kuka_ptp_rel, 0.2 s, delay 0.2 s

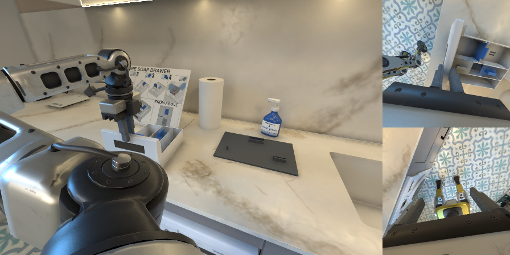R joints 124 19 -80 108 -52 98 -85, 278 -19 248, 0 0 -100, 0 -100 0, 110. L joints 76 144 -70 111 -75 97 -71, 69 574 132, 0 1 -100, 66 75 1, 15. Torso joints 426. Head 68 27. Camera 75 85 388, 34 83 -45, 93 -38 0

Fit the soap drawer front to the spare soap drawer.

R: PTP_REL {A1 -0.04, A2 0.00, A3 -0.03, A4 0.06, A5 -0.04, A6 -0.06, A7 0.03}
L: PTP_REL {A1 1.30, A2 -0.14, A3 -0.98, A4 0.42, A5 -1.11, A6 0.03, A7 0.25}
L: GRIP(0.6)
